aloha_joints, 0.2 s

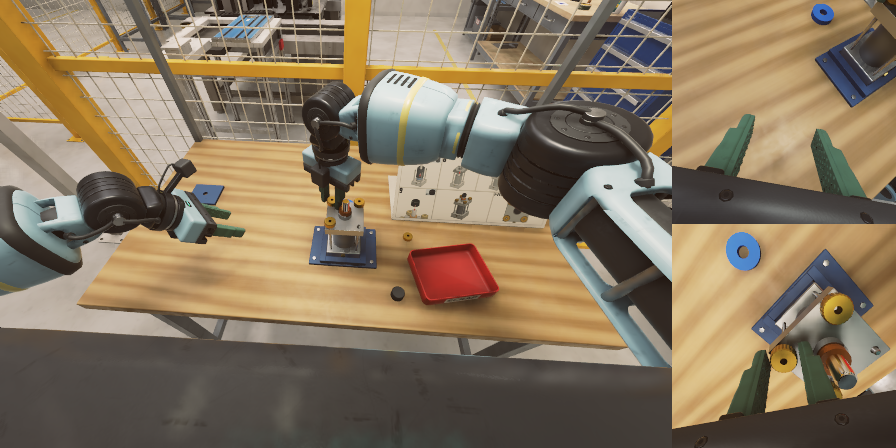R joints 107 0 -99 65 -85 83 98, 529 35 146, 1 0 -100, -56 -83 0, 29. L joints 60 70 -56 122 -109 50 3, 463 254 128, 45 -46 -77, -71 -70 0, 56. Torso joints 482. Base. Camera 134 4 558, 62 3 -78, 6 -100 0
[1.054, 1.222, -0.973, 2.130, -1.897, 0.872, 0.052, 0.51, 1.875, 0.006, -1.724, 1.127, -1.488, 1.445, 1.714, 0.26, 0.482, 0.000, 0.000, 0.000]

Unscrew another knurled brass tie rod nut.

[1.054, 1.221, -0.973, 2.130, -1.897, 0.872, 0.053, 0.51, 1.878, 0.009, -1.729, 1.129, -1.480, 1.438, 2.193, 0.26, 0.482, 0.000, 0.000, 0.000]
